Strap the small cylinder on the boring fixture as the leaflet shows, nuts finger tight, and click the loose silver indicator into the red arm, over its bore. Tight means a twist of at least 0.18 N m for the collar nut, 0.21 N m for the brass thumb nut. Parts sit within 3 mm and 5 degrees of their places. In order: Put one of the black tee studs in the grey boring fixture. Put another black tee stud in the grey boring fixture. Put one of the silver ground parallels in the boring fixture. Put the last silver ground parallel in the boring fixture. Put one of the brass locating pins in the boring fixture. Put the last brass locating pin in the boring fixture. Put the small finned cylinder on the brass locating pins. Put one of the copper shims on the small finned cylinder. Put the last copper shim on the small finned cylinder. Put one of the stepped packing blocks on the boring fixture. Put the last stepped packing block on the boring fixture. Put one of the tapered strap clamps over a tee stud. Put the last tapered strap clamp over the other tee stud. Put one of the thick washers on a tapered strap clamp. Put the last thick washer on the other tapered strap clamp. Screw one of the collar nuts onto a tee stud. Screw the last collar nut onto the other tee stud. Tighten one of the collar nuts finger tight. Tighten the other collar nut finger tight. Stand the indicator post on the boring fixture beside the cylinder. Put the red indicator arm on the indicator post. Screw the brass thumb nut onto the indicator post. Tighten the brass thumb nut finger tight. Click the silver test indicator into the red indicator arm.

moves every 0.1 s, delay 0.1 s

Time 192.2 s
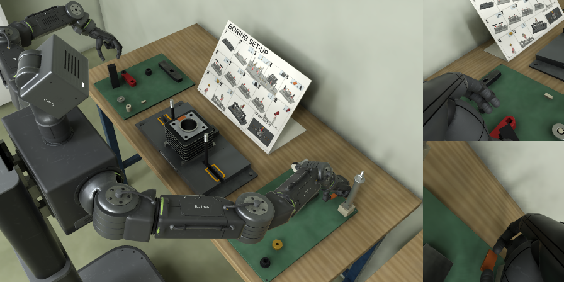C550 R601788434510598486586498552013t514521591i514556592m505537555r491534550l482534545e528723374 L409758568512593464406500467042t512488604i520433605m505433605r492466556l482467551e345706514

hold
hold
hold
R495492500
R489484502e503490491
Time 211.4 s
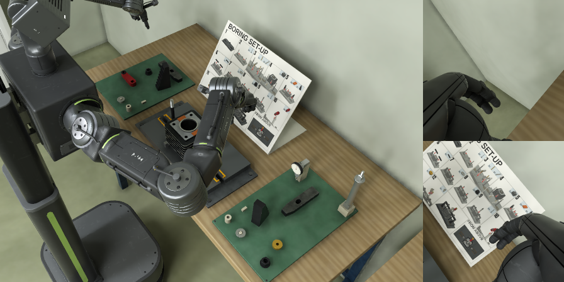C550 R525731465498600503563499578054t513507604i520576606m505573605r492534555l482533550e488698374 L437758623522597507524502403042t512488605i520434605m505433605r492466556l482467550e358697585

R507512471504525504500t500502500i500496500 L510496471500547504500
R508513471504525503500t500509499i500501500m500498499l501500499 L511496471500548503500
R508513471504525503500t499500500i500499500m500499500l501500500 L511495470500548503500
R507513470504525503500t500505500i500496500m500497500 L511495470501549503500
R507512470505525503500t501514498i500489499m500492499r500500498l500500498 L511495470501549503500
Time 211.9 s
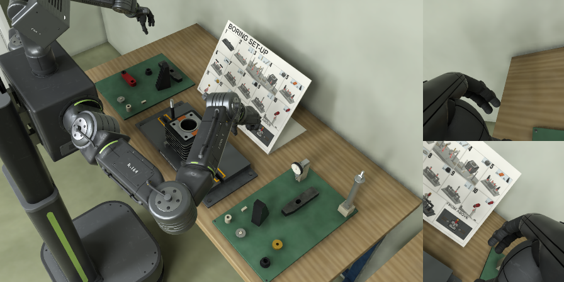C550 R528737454494599510586500550042t512513604i520569605m505568605r492534555l482533550e482706368 L441757610516598493457501410042t512488605i520434605m505433605r492466556l482467550e350699583

R507512470505525502500t500499500i500498500m500499500r500499500l499500500e483514487 L512495470502549502500e493497498
R507513471505525502500l500500501e483511488 L512495470502549502500e498495499
R507513471505525501500r500500501l500500501e483509488 L512495469503549501500
R507513471505525501500 L512495469503549501500
R507513470505525501500 L512495469503548501500
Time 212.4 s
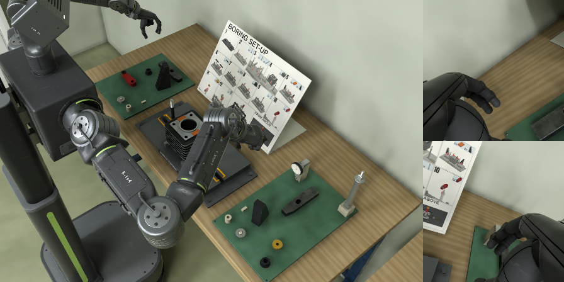C550 R531741444496598518597500523040t512513604i520566605m505566605r492533555l482533550e475711363 L445756600507599489414500448042t512488605i520434605m505433605r492466556l482467550e349698583

R506513470505525500500e483506489 L512495470503548501500
R506513470505525500500 L512495469503549500500
R506513471505525499500 L512495469503549500500
R506512471505525499500e487501493 L511495468503549499500
R506512471505525499500e488497493 L511495468503549499500
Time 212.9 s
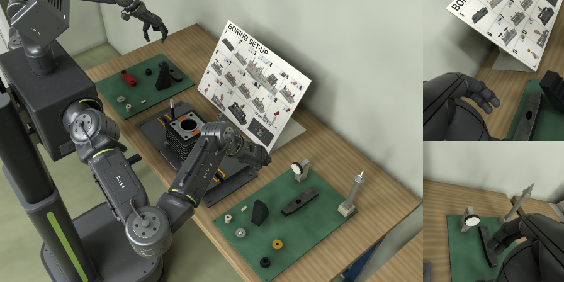C550 R534746433503597526599500489041t512512604i520566605m505566605r492534555l482533550e469714359 L450754588499600492400500510042t512488605i520434605m505433605r492466556l482467550e356699585

R506513470505525499500e489496494 L511496467503549498500
R506513471505525498500e490496494 L511496468502549498500
R506513471505525497500e492496496 L511496468502549497500
R506514472505525497500e493495496 L511497469502548497500e540501498
R505518473504524497500 L510501470502546497500e541500497
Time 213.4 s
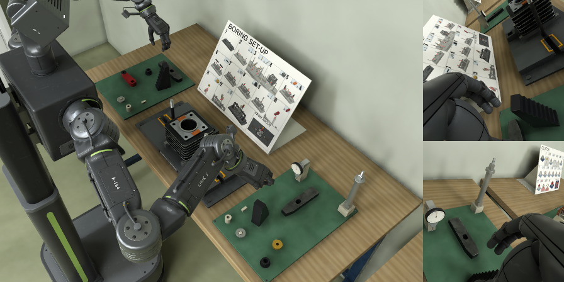C550 R538751422514594530590500457041t512512604i520566605m505566605r492534555l482533550e465712357 L455753576497600498427500568042t512488605i520434605m505433605r492466556l482467550e369700585

R504521477504520498500 L508506474502539497500e536500496
R502524484502514498500 L505514482501527498500
R501522491 L502518490
hold
R499507499500501500500 L499508499500502500500
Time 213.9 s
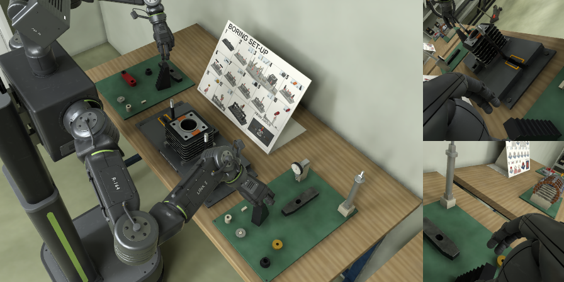C550 R540760415523593530579500439041t512512604i520567605m505566605r492534555l482533550e464713356 L458757569500600500461500592042t512488605i520434605m505433605r492466556l482467550e379702584

hold
hold
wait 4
R499499501 L498500501
hold
R499499501
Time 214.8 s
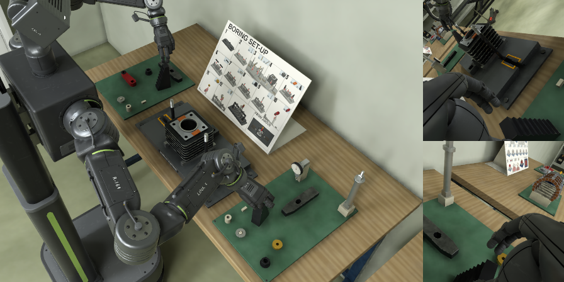C550 R540761415523593530579500439041t512512604i520567605m505566605r492534555l482533550e464712356 L458758569500600500462500592042t512488605i520434605m505433605r492466556l482467550e379702584

hold
L498499500
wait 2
L499505499
L500511498
L501521497500499500500
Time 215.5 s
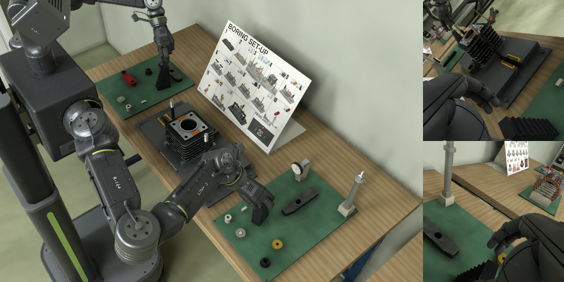C550 R540761415523593530579500439041t512512604i520567605m505566605r492534555l482533550e464712357 L458759569500600500462500592042t512488605i520434605m505433605r492466556l482467550e379703584

L501528496
L501530496500498499500
L500528497t500497500i500503500m500503500
L499523498t500495500i500505500m500505500
R498499500 L499519499i500505500m500505500
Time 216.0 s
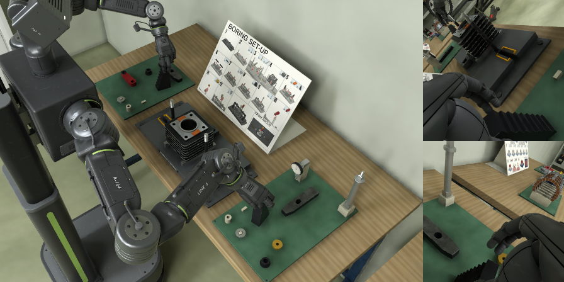C550 R540761415523593529579500439041t512512604i520567605m505566605r492534555l482533550e464712357 L458770567500600500460500592037t512486605i520436605m505436605r492466556l482467550e380708584

L499512499t500495500i500505500m500505500
Lt500495500i500505500m500505500
L499502500t500495500i500505500m500505500
R499499500 Lt500495500i500501500m500505500
Lt501490497i499505498m500505498r500500499l500500499
Lt502479493i498510497m500509496r500500497l500500498
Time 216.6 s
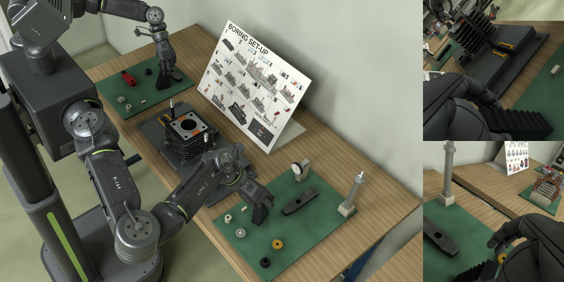C550 R540761415523593530579500439041t512512604i520567605m505566605r492534555l482533550e464712357 L458773567500600500460500592027t512480605i520441605m505442606r492466556l482467550e381709584

Lt503470488i498515495m500514493
Lt503472489m500514494l501500498
Lt503472489i499516495r500500498l501499498
Li498515496r500500498
L499494500i498515496r500500498l500500498e503494500
L499488499502500501500
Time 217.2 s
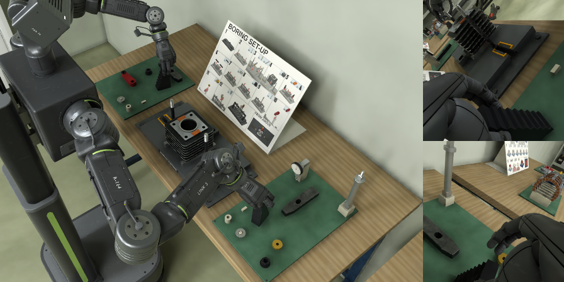C550 R540761415523593530579500439041t512512604i520567605m505566605r492534555l482533550e464712357 L458773567500600500460500592024t513478604i520442605m506442605r492466551l482466547e381709584

L499479499508500503500m499515494r500500498l500500498
L499472498514500505500
L499471497516500506500
L500473497514500506500r500499498l500499498
L500480498509500504500
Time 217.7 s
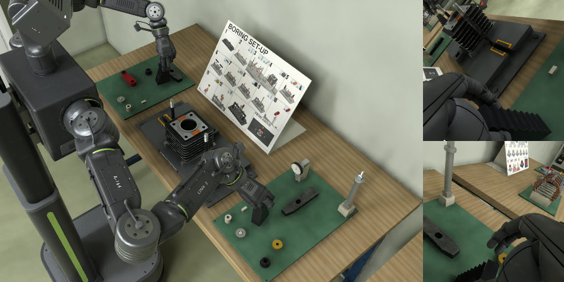C550 R540761415523593529579500439041t512512604i520567605m505566605r492534555l482533550e464712356 L458766567494599514460485590024t513479604i520442605m506442605r492466549l482466544e382701584

hold
L499493499502500501500
Lr500499499
hold
hold
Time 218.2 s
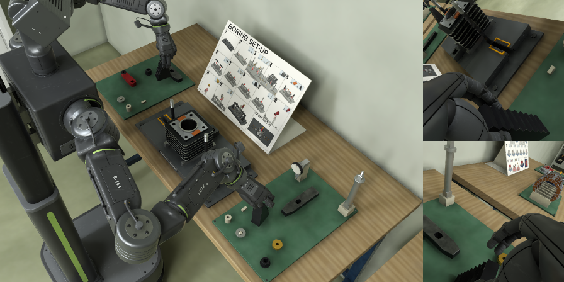C550 R540761415523593529579500439041t512512604i520567605m505566605r492534555l482533550e464712356 L458763567492598518461480590024t513479604i520442605m506442605r492464547l482465543e383699583

hold
hold
L499497498
hold
hold
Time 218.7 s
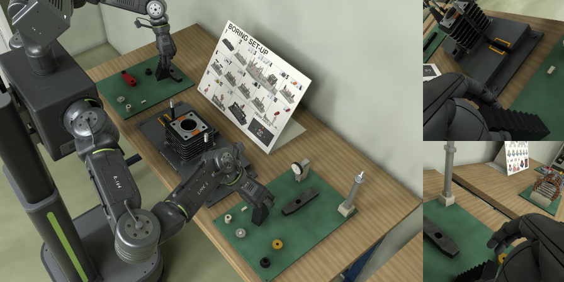C550 R540761415523593529579500439041t512512604i520567605m505566605r492534555l482533550e464712356 L458763567492598518461480590024t513479604i520442605m506442605r492464547l482465543e383699583

hold
hold
L499496494500495500500
L500495489500489500500
L501493482500483500500
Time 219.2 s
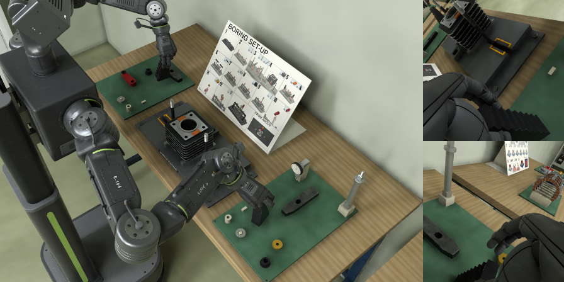C550 R540761415523593529579500439041t512512604i520567605m505566605r492534555l482533550e464712356 L459763566491598518457480588024t513479604i520442605m506442605r492464547l482465543e383699583

L501492478500478500500e496489500
L502491475500475500500e498486499
L502491474500474500500e500484498
L502492474500474500500e500484498
L502492474500474500500e503484497
